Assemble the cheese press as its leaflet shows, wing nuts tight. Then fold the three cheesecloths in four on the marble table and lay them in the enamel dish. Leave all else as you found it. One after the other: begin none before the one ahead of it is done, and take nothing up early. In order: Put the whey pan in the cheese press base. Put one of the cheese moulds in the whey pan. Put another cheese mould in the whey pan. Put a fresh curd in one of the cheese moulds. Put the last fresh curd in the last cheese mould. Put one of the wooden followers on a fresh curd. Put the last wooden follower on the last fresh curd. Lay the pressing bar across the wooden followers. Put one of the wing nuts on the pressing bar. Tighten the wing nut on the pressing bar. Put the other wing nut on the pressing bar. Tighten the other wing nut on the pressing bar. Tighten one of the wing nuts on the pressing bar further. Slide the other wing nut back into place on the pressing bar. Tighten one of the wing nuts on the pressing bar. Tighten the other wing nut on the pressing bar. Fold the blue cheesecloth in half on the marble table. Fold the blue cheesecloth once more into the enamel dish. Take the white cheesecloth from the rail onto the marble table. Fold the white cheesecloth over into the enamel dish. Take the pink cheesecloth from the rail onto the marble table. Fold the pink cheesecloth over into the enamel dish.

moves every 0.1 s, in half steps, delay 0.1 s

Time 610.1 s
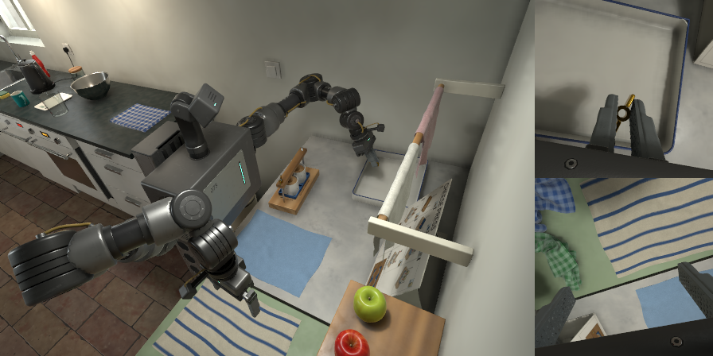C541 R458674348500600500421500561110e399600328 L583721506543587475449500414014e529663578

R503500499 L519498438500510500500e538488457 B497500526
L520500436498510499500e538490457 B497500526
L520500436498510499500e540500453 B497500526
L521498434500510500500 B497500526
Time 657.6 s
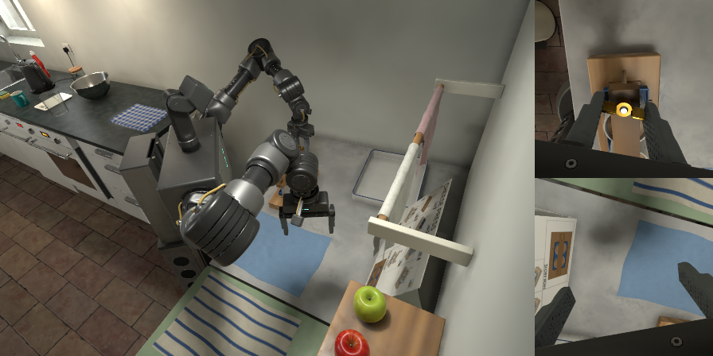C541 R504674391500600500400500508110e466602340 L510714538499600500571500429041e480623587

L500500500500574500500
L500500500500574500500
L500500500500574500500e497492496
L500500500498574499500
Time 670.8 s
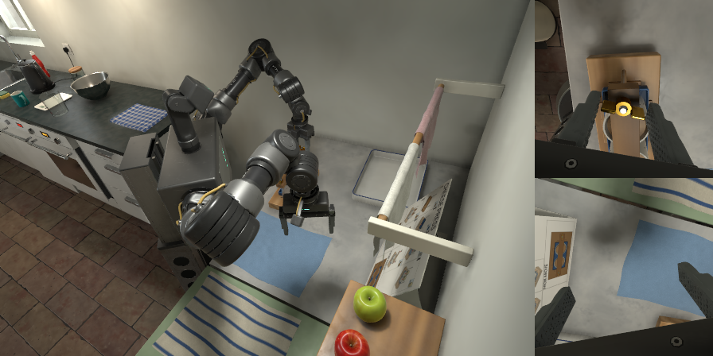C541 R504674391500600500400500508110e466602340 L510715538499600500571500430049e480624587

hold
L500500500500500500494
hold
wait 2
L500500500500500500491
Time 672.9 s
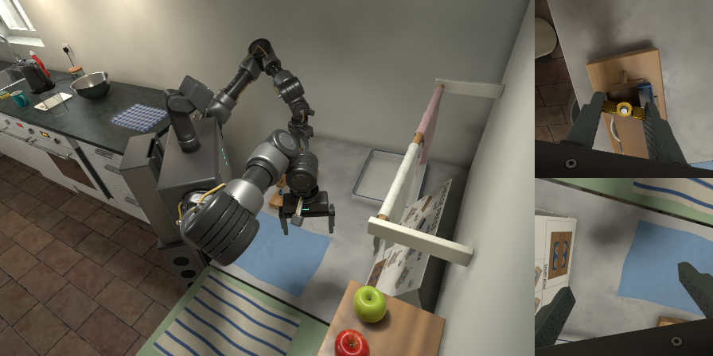C541 R504674391500600500400500508110e466602340 L510715538499600500552501414041e480624586

L501498498498550499500
L501498498498550499500e497492496
L501498498498552499500
L501498498498552499500
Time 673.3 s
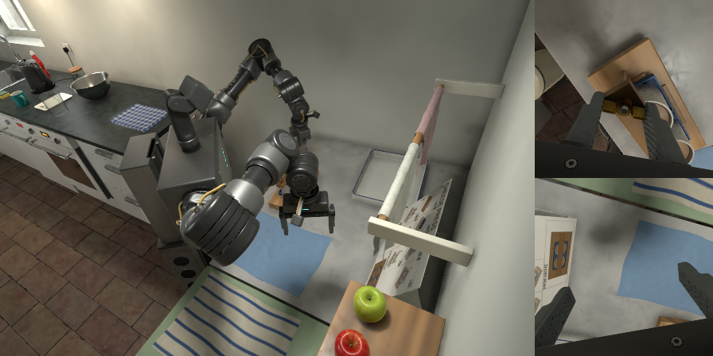C541 R504674391500600500400500508110e466602340 L510715538499600500519500402041e480623586

L501498498498550499500
L501498498498550499500
L501498498498548499500
L501498498498532499500
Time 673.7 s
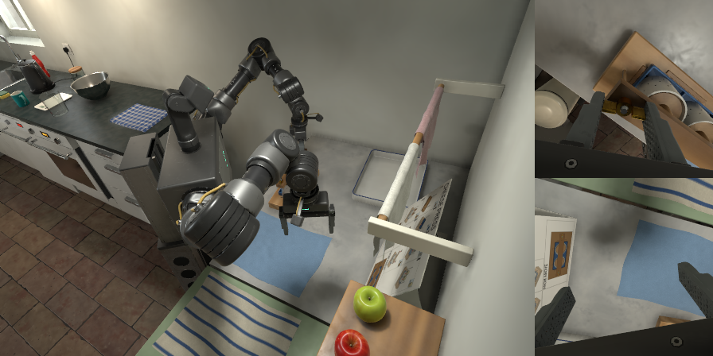C541 R504674391500600500400500508110e466602340 L510715538500600501484500401041e480622586

hold
hold
hold
L501498498497520501500
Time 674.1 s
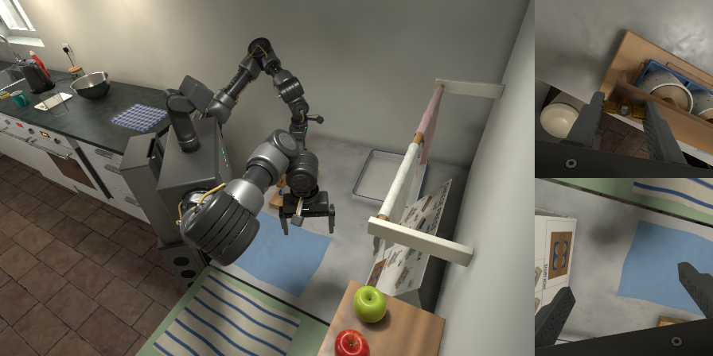C541 R504674391500600500400500508110e466602340 L510715538500600501475500403041e480623586

L501498498497538501500
L501498498498548499500e497494496
L501498498498550499500
L502498496498550499500
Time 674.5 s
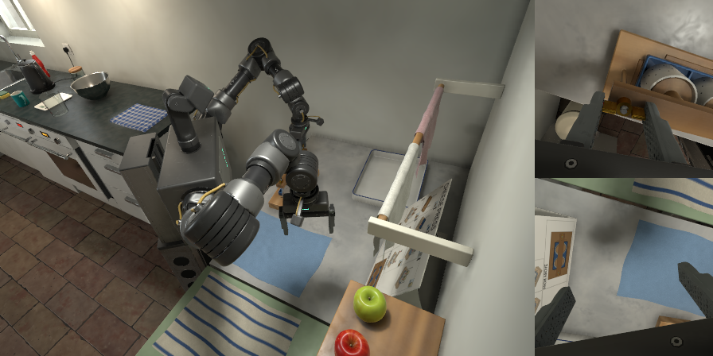C541 R504674391500600500400500508110e466602340 L510715538500600500452500413041e480622586

L502498496497550501500
L500498496497550501500
L499498497500550500500
L499498497499552502500
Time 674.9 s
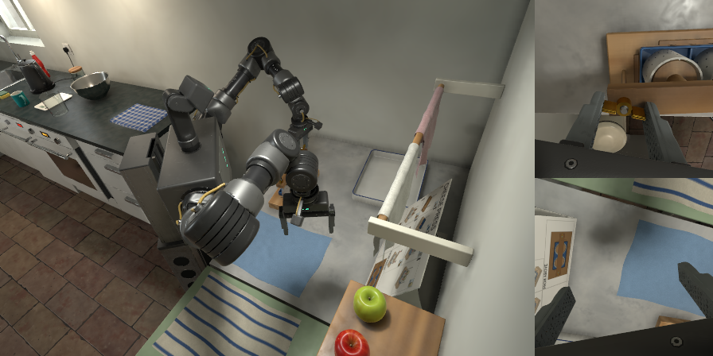C541 R504674391500600500400500508110e466602340 L510715538500600500425500434041e480622586

L499498497497552501500e497494496
L499498497497550501500
L499498497499546502500
L499498497499530502500
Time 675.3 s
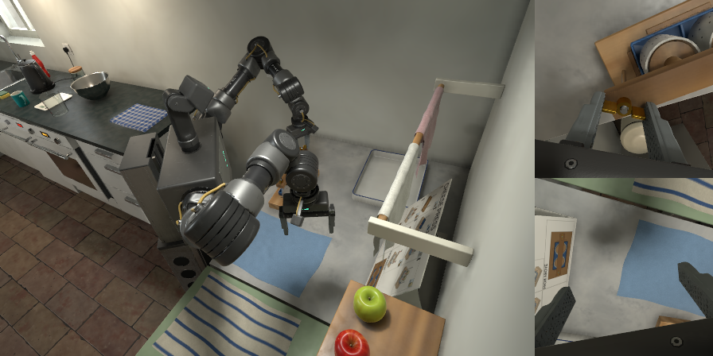C541 R504674391500600500400500508110e466602340 L510715538500600500407500464041e480621585

hold
hold
hold
L499498497499520502500
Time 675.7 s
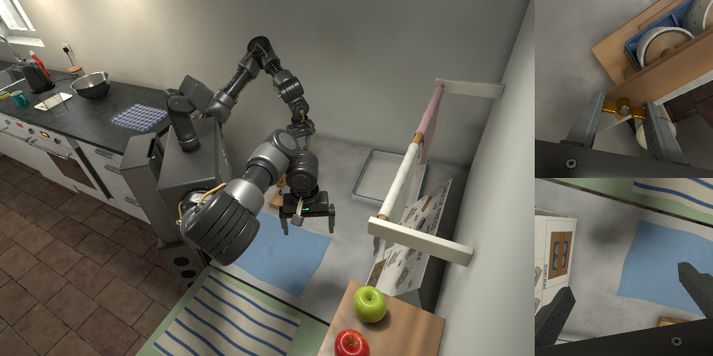C541 R504674391500600500400500508110e466602340 L510715538500600500404500473041e480621585

L499498497499540502500
L499498497499550502500
L499498497499550502500
L499498497499550502500
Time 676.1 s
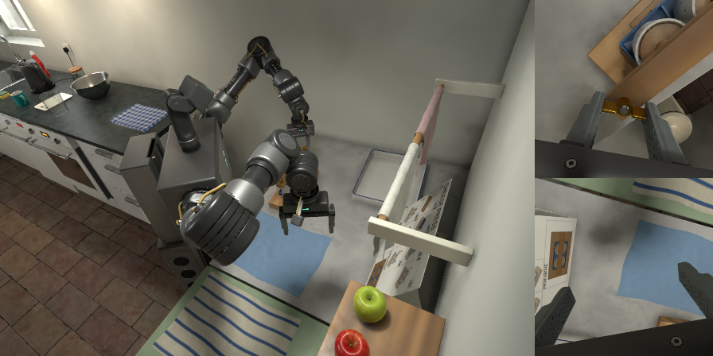C541 R504674391500600500400500508110e466602340 L510715538500600501400500499041e480621585

L499498497499550502500e497494496
L499498497499550502500
L497498496499550502500
L497498496499550502500
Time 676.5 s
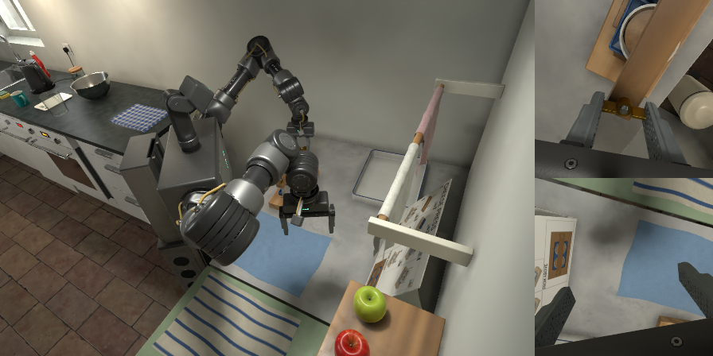C541 R504674391500600500400500508110e466602341 L511715538500600501406500533041e479620585

L497498496499550502500
L497498496499550502500
L497498496499546502500e499494497
L497498496499530502500
